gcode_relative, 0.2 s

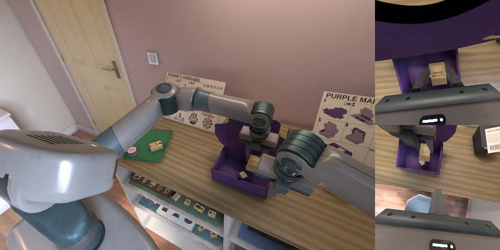R 474 -194 196, 24 14 -96, 17 -98 -10, 0. L 644 -72 99, 13 3 -99, 16 -99 0, 48. Base. Camera 75 -257 755, 57 54 -62, 63 -77 -10

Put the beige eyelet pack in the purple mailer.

T1 G91 G1 X0.0 Y-0.5 Z-0.1
T2 G91 G1 X0.8 Y-2.9 Z0.5 A0.0 B0.0 C0.3 S46.9
